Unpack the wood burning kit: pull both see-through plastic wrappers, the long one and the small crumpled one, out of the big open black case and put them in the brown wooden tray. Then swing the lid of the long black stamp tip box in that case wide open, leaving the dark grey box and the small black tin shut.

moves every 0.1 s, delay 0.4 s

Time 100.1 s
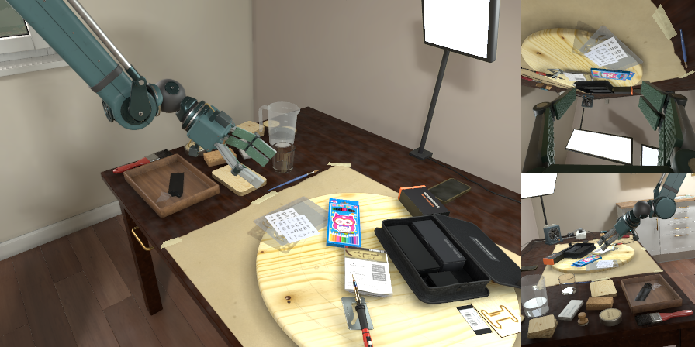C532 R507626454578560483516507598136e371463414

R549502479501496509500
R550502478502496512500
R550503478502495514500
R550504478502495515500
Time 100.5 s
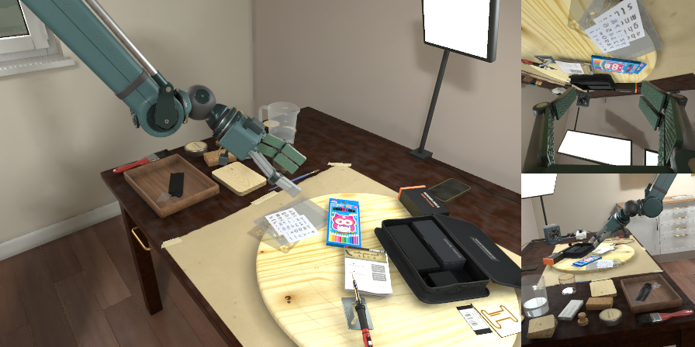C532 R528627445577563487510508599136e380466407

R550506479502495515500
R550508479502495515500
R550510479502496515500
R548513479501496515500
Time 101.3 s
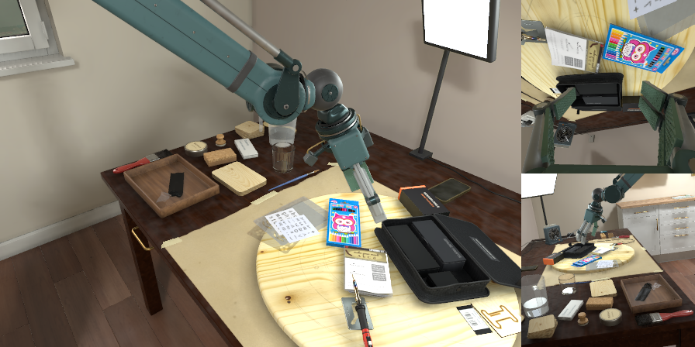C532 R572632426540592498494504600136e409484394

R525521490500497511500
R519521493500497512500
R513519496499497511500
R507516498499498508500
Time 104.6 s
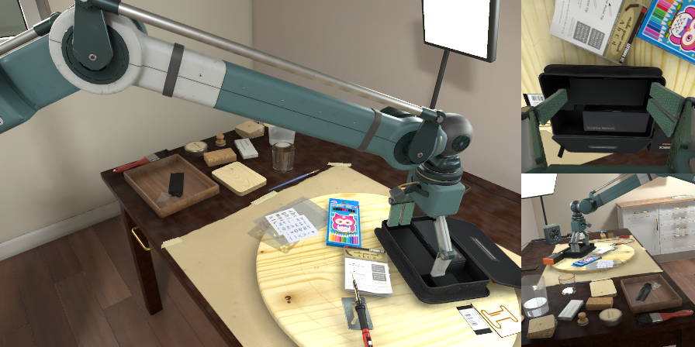C532 R595657413503600501483500599164e442531390

hold
R500501499
R499500500500500500488
R500500500
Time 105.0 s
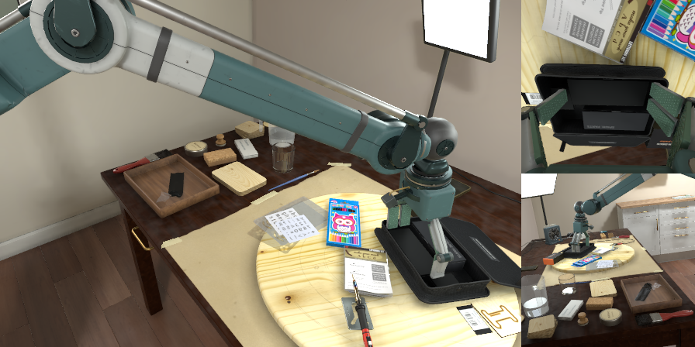C532 R595658414512599502482500598164e439525389

hold
hold
hold
R500501500
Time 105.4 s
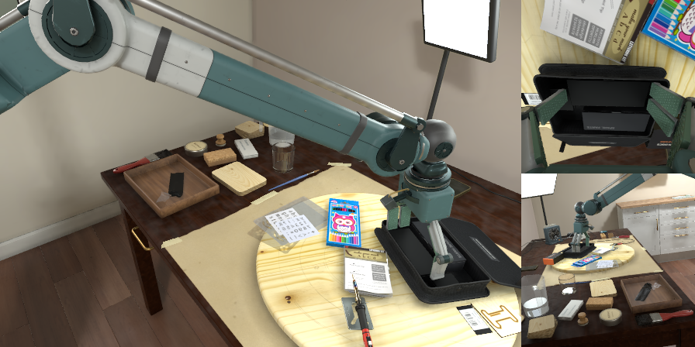C532 R595659413512599502482500598164e439525389

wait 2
R500495500
R500489500
R498487500
R496489499
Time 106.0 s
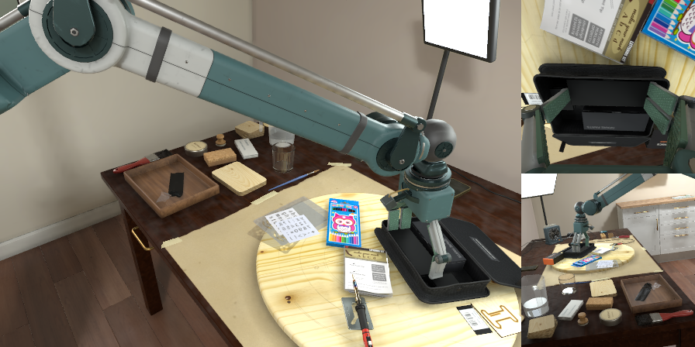C532 R595659413512599502482500598154e439525389

R495495499
R495501499
R497505500
R498506500
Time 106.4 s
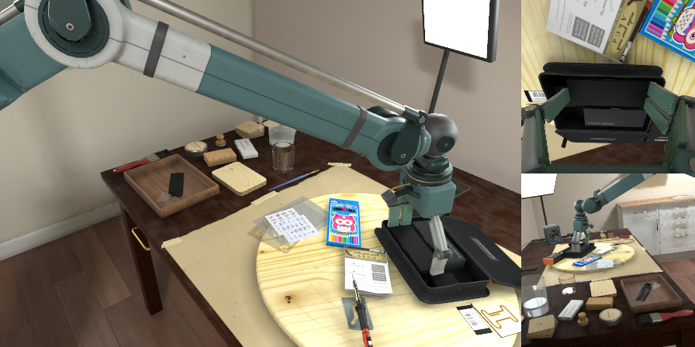C532 R594655413512599502482500598154e438521389

R500508500
R500510500
R500512500
R501508500
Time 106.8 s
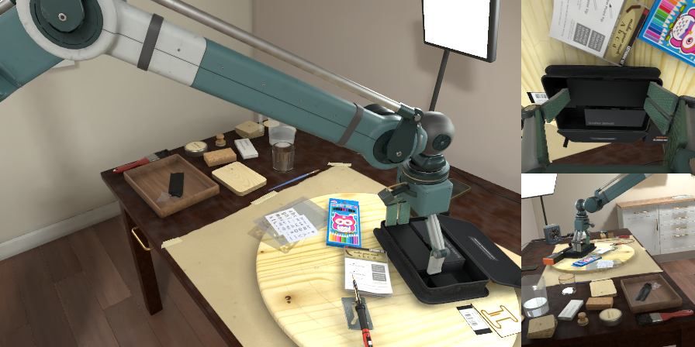C532 R593654413512599502482500598154e437520389

R501505500
hold
hold
hold
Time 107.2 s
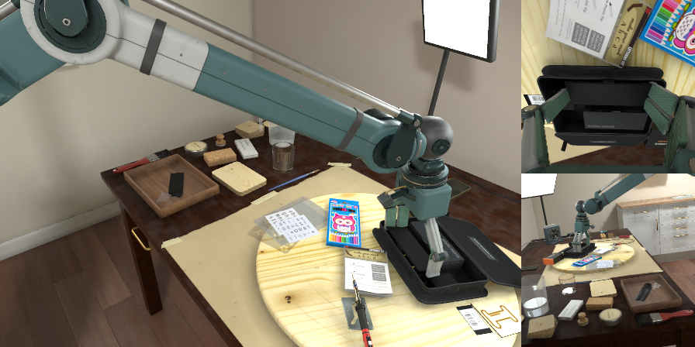C532 R593658413512599502482500598154e438522389

R500500500
hold
hold
hold
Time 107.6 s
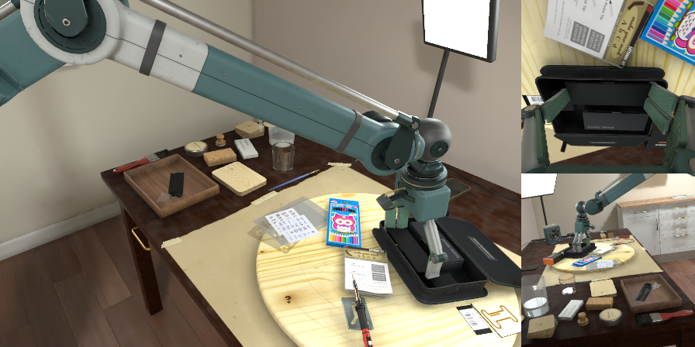C532 R593658413512599502482500598154e438522389

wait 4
R500500500500500500506
hold
hold
hold
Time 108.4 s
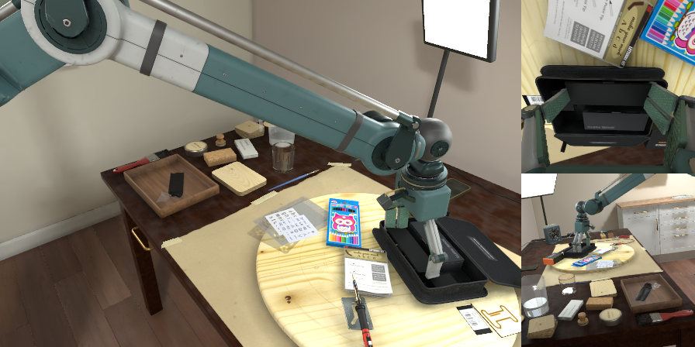C532 R593658413512599502482500598154e438522389

hold
hold
hold
R500501500500500498500
R500500500500500497500
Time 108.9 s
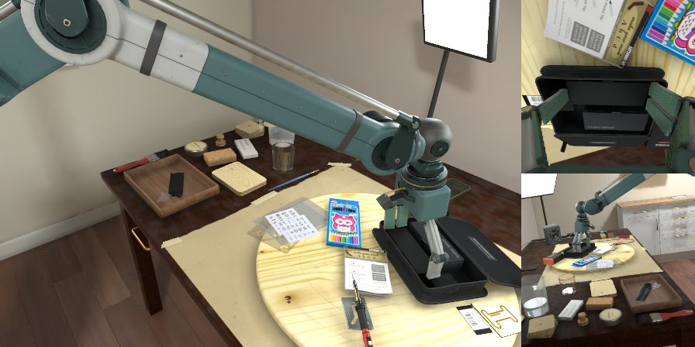C532 R593658413512599502482500598160e438522389

R500498500501500495500
R500497500501500494500
R499496500501500495500
R500497500501500497500
hold
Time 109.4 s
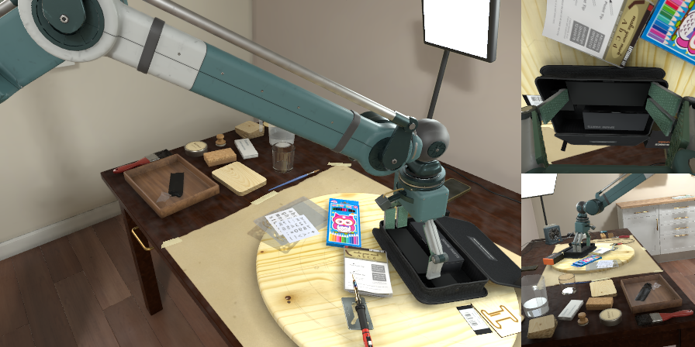C532 R593658413515599502482500598160e436519389

R500500500500500499500
R500500500500500499493
R500500500500500500500
R500500500
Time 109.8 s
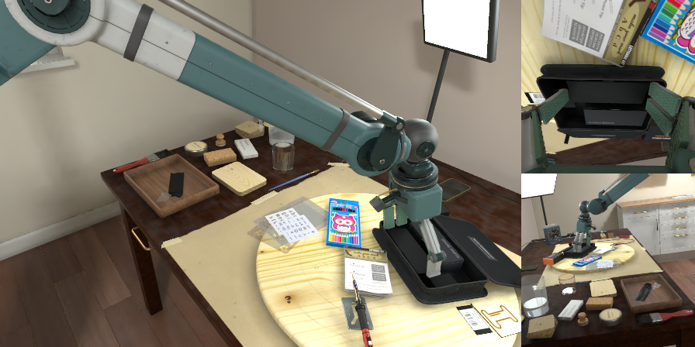C532 R593656413522598504483500598160e434515388

hold
hold
hold
hold
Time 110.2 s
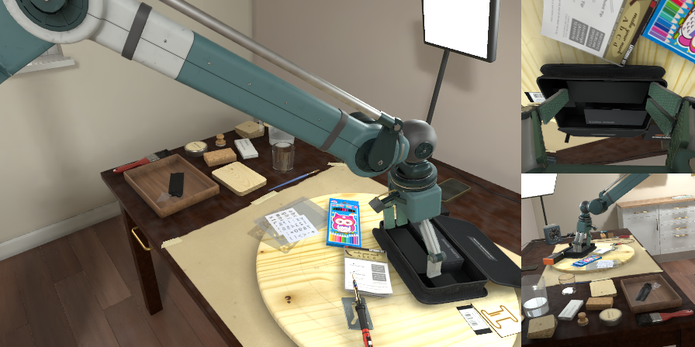C532 R593656413522597504483500598157e434515388

R500500500500500502500
R501499500499500505500
R502499500498500508500
R502498501498500510500
R502497500498500513500
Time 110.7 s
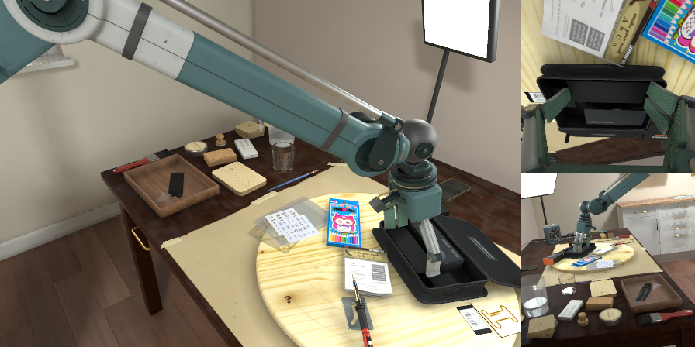C532 R593656413521598504483500598154e434515388

R502497500497500515500
R503498500497500514500
R502498501498500513500
R502499501498501511500
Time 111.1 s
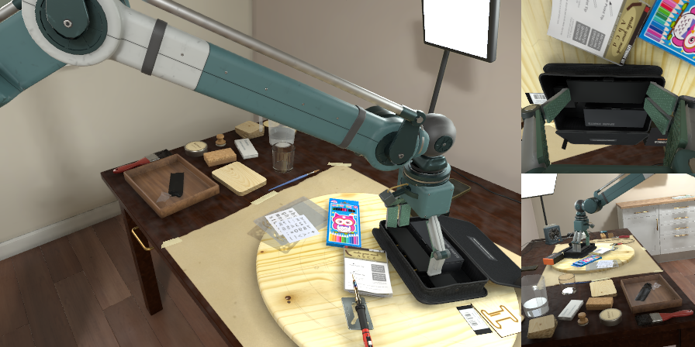C532 R593655413506600501482500598154e440526389

R502500501498500509500
R501500500499500507500
R501501499499500505500
R500500500499500503510
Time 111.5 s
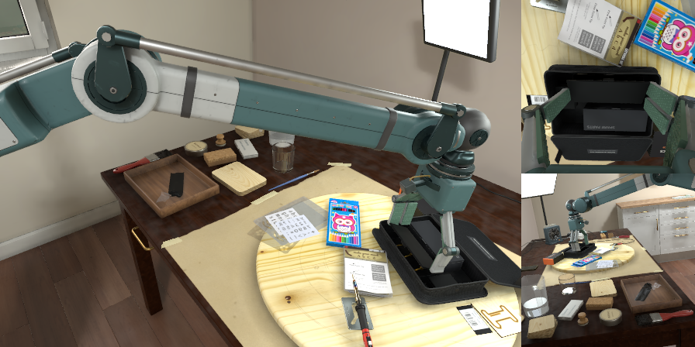C532 R595654413485599498483500599154e449551391

hold
hold
hold
hold
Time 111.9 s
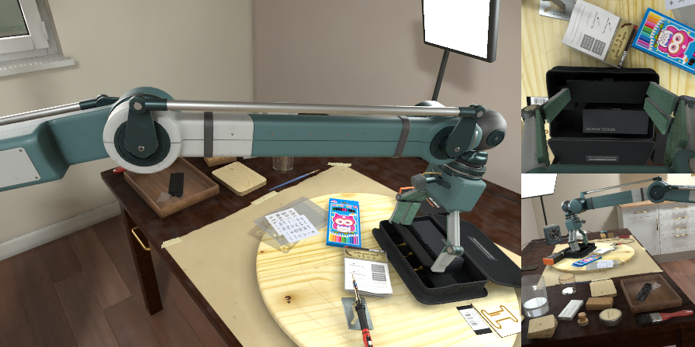C532 R595654414477597496483500598154e453571392

hold
R498499499500500499500
R494497498501500497500
R489495498501500496500
R486495498501500495500
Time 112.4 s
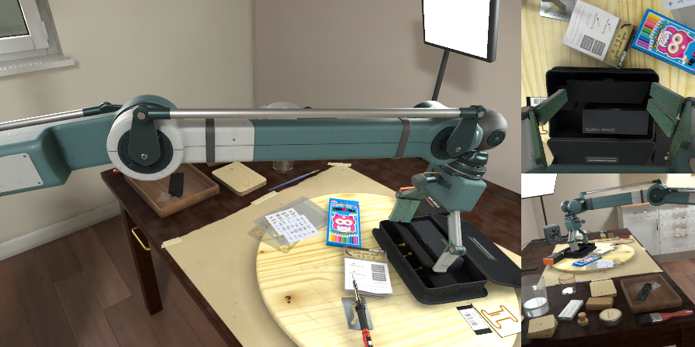C532 R595654413477597496483500598164e453571392

R485494498501500494500
R485493497501500493500
R485493497501500493500
R482492496502500493500
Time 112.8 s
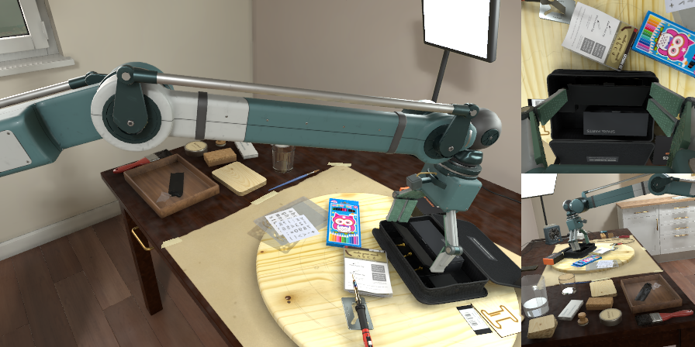C532 R591653413481598497483500598164e447546391

R479492496502500492500
R477492496502500491500
R481494495502500490500
R490498491502500488500
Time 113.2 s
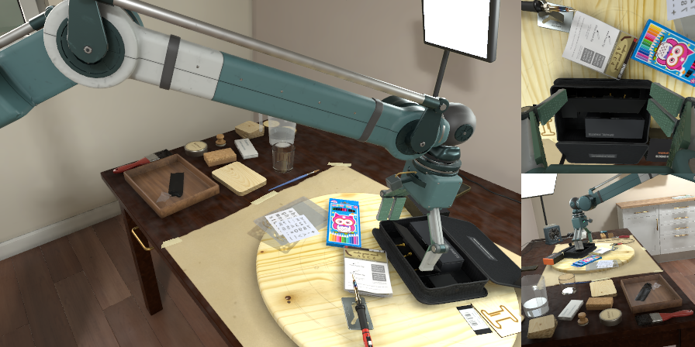C532 R584650411493600498483500598164e438522389

R498502490502500487460
R502504489502500487460
R503506489503500487460
R504506489503500487500
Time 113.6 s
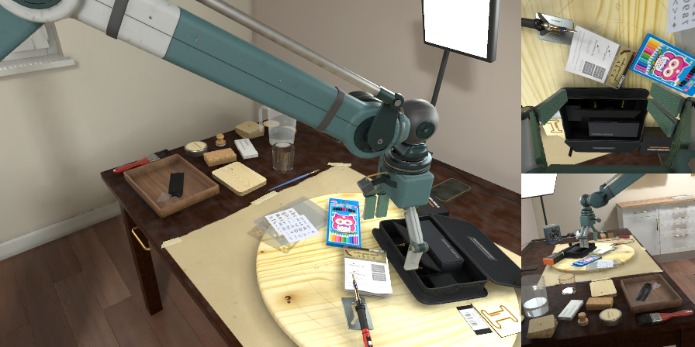C532 R576647409509600502483500599164e426502386

R504505489502500487500
R504505490502500488460
R504504492502500490460
R504503495501500493460
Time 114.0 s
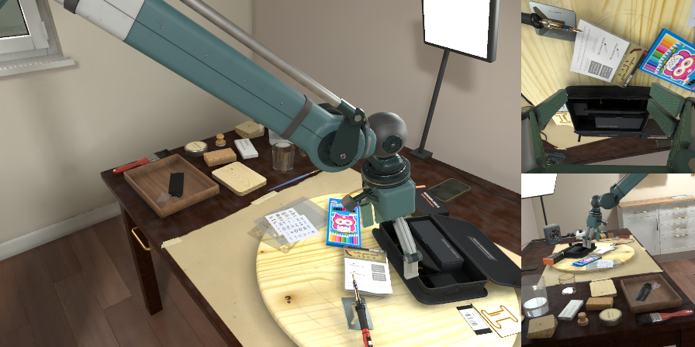C532 R576650404529595506483500599162e420494383

R505500498500500495470
R506498499500500497500
R507496501500500497500
R509493502501500495500
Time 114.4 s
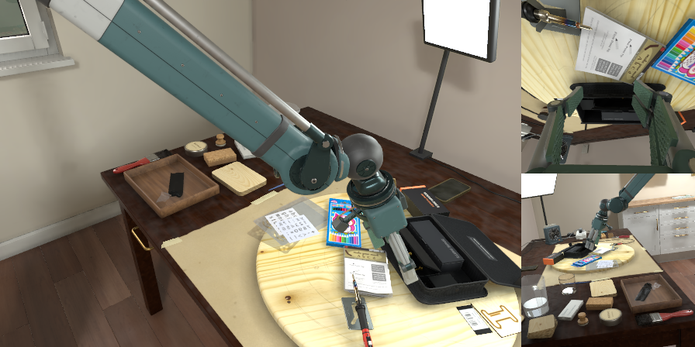C532 R578652400545589509483499598090e419492381

R511491502501500493500
R512491501501500492500
R514493503502500492500
R515496503502500492500
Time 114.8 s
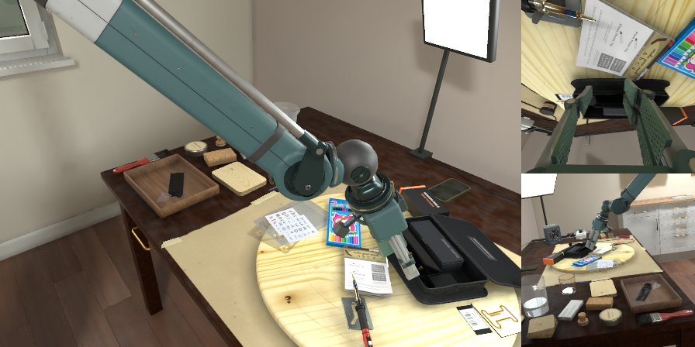C532 R581650400550586509483500598070e419492381

R516498503501500491500
R516501503501500490500
R517504503502500490500
R517508503502500491500
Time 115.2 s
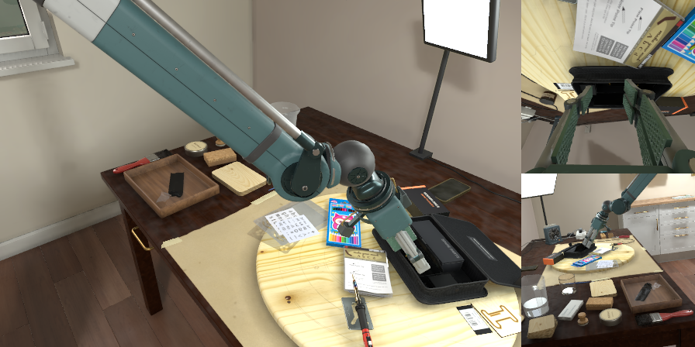C532 R587647401559580511483500598070e419492381

R515511502501500492500
R513513501499500493500
R510514500498500496500
R507514500
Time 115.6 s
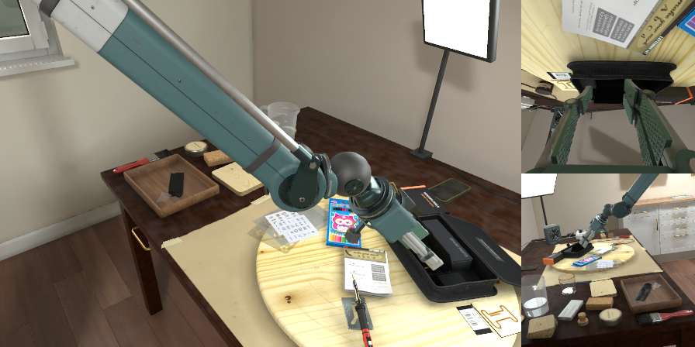C532 R594647403570570513483499598070e422496381

R505513499495501500500
hold
hold
hold
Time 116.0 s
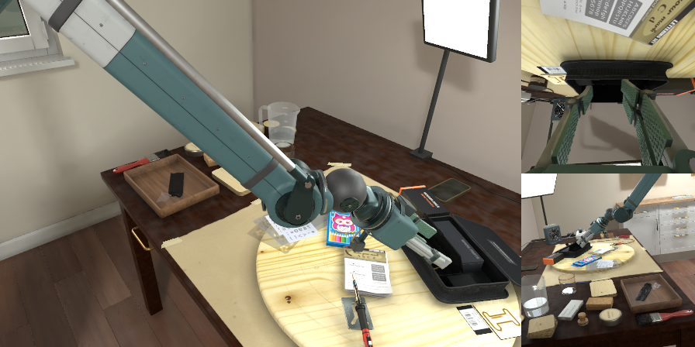C532 R598647404576563517482496598068e424499380

R499509496
R492503495
R481492494496500498500
R472479495497500497540
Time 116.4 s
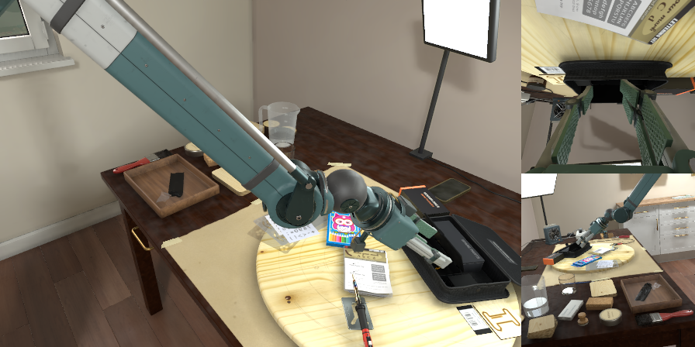C532 R598647404576563517482496598067e424499380

R469470495498500496500
R472470495499500495500
R479477495
R486485497500500498500
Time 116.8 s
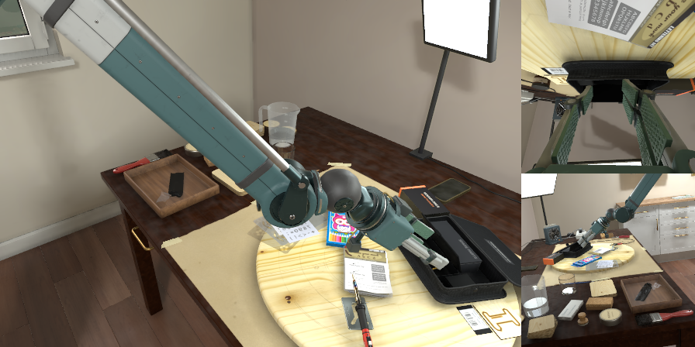C532 R592645402578561515483498598070e419492380

R495494499
hold
hold
hold
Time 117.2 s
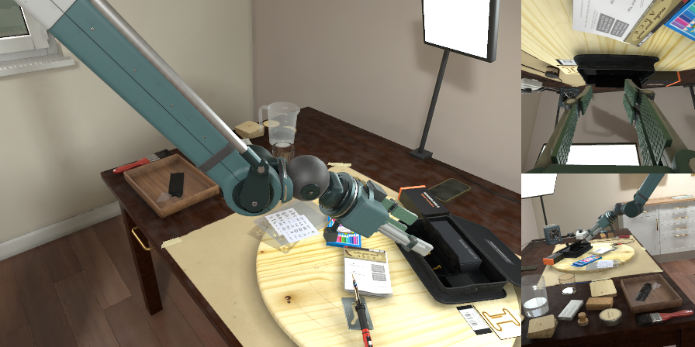C532 R581633400581557514483500598084e409482379

R500500500
hold
hold
R502502500499500502460
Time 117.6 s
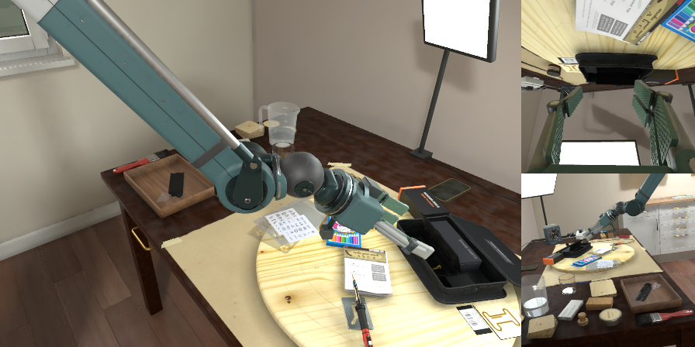C532 R580632400581556514483500599110e409482379

R505505500499500505500
R509509501499500510500
R512512501498501514500
R515514501497501516500
R516515501497501518500
R517516501497501518500
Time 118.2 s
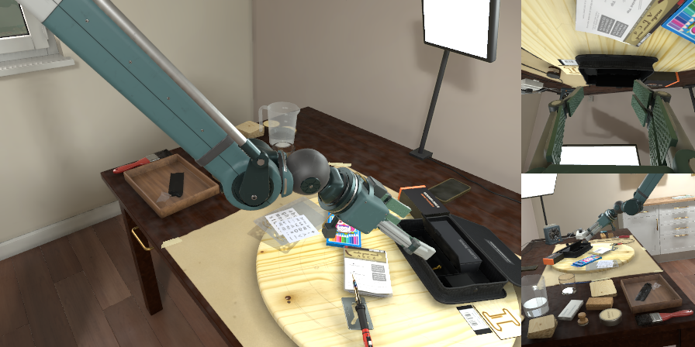C532 R582634400576563514483500599088e410483379

R516515501497501517500
R515512501497501514500
R514509502498500510500
R515506502499500505500
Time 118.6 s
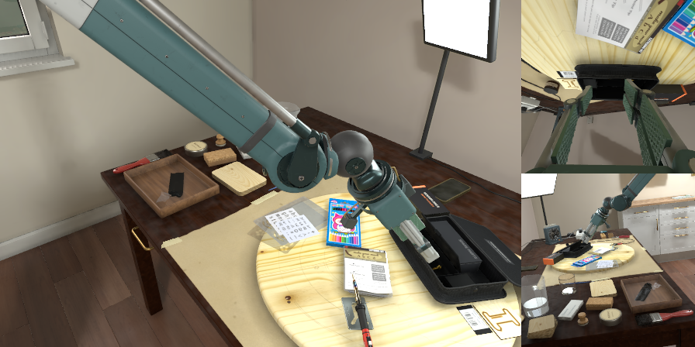C532 R589641401557582509484500599070e417491380

R517502502
R517499503
R517498503
R517499503
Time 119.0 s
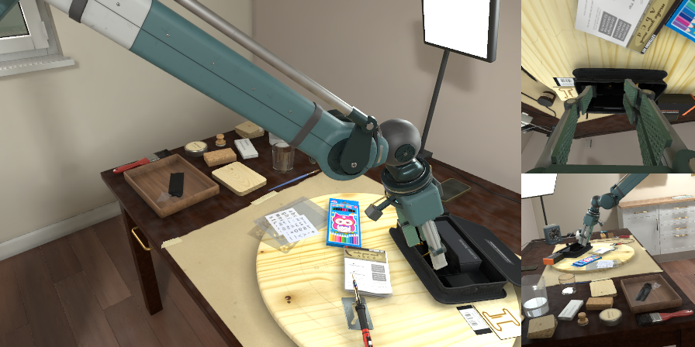C532 R596645401542590506485500599070e426501382

R517501503
R515503502
R513504502
R507502501
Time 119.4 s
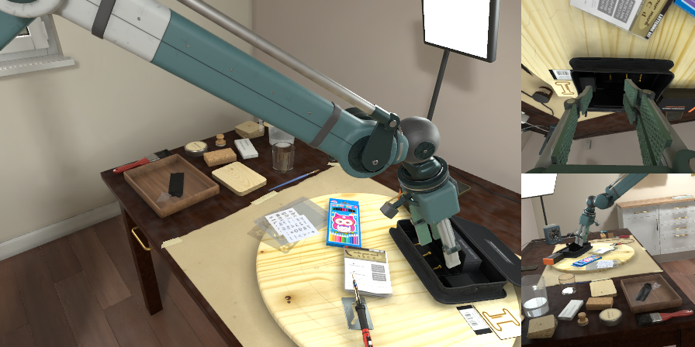C532 R604644402542590506485500599070e430507382

hold
R500500500
hold
R499501500
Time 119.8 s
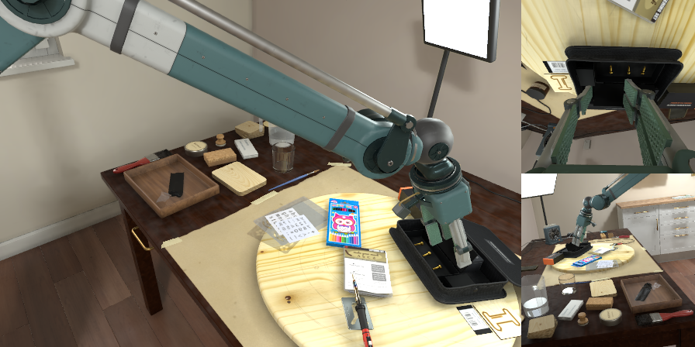C532 R609646403542590506485500599070e433512383

R495503499
R491505499
R488506498
R487507498
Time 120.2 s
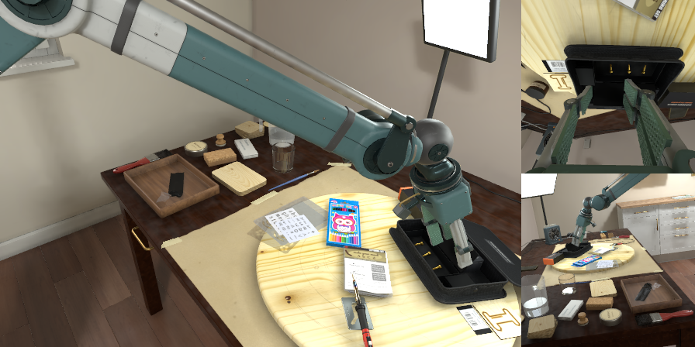C532 R609646403543590506485500599070e433511383

R488506498500500501500
R490503499
R490501499
R490500499
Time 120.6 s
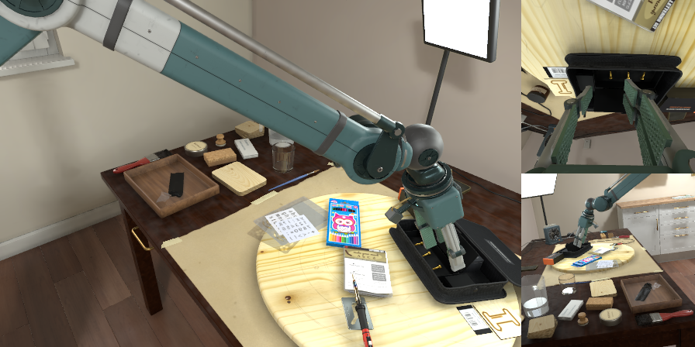C532 R604649402544590506485500599070e431508382

R490500499
R491500500
R491500500
R490501499
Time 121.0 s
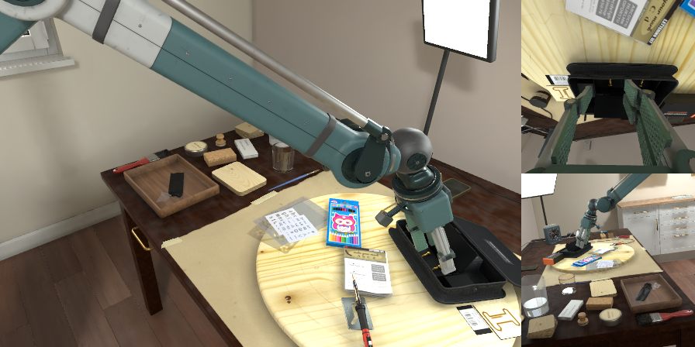C532 R600649402543590507485500599070e429505382

R490501499
R492501499
R496500500
hold
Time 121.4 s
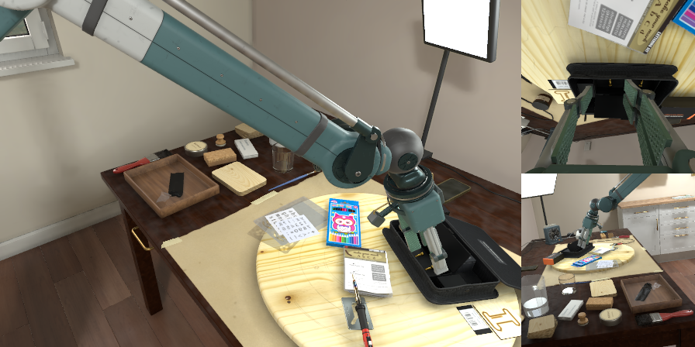C532 R595649402543590507485500599070e427502382

hold
hold
R500494500
R499486500
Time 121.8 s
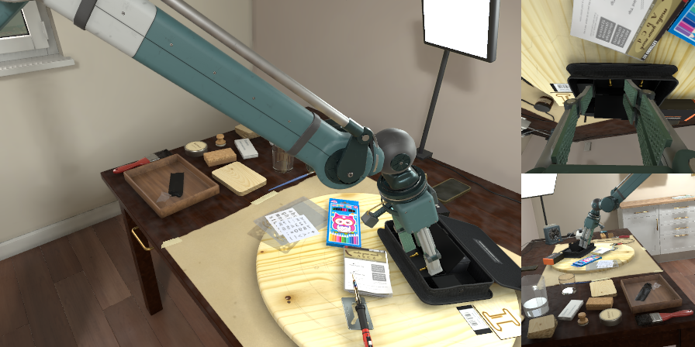C532 R593649402543590507485500599070e426501382

R496478499501500497500
R494475499501500493540
R490476498502500488500
R487481498502500485500
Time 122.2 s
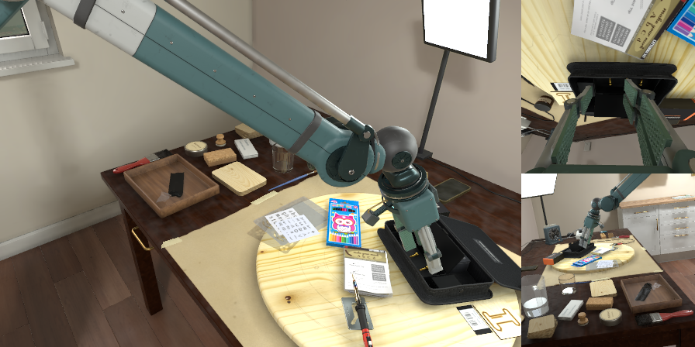C532 R593646402543590506485500599070e425499382

R485482497503500483500
R485483499503500482500
R485484497502500484500
R487487498502500487500
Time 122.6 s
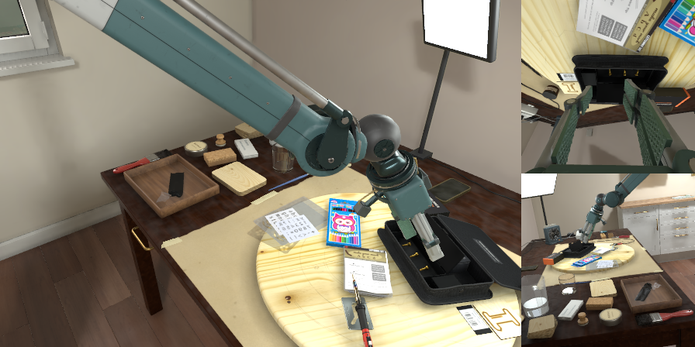C532 R589636401557582508485500599082e415488381

R492491498502500490500
R495494499501500494500
hold
R499500500
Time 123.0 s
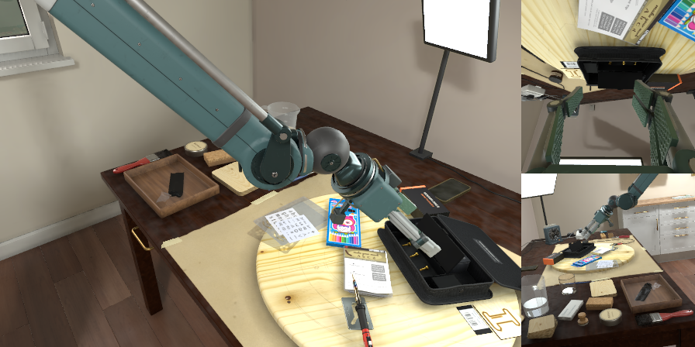C532 R582629400575565511485500599110e407480379

R500501500500500500500
hold
hold
hold
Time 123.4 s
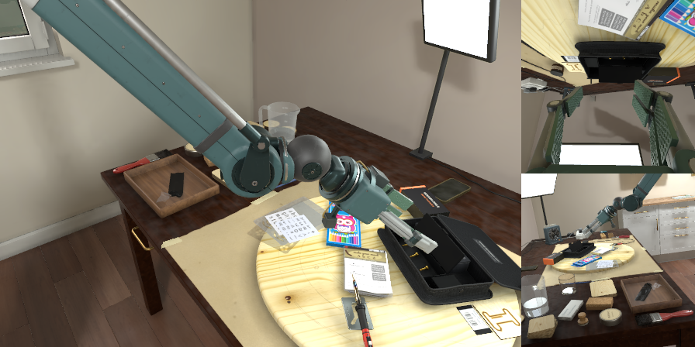C532 R581628400578561512485500599110e406479379

hold
hold
hold
hold
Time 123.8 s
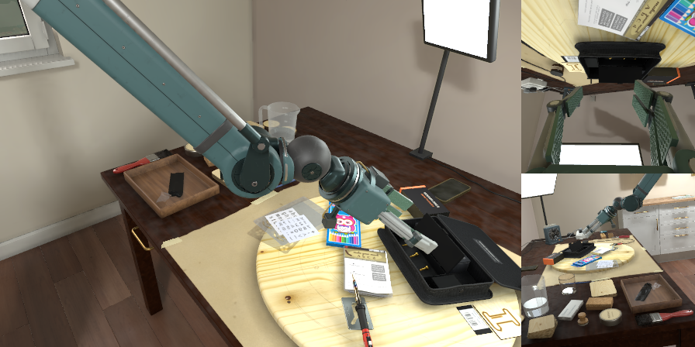C532 R581628400579561512485500599110e406479379

hold
hold
hold
hold
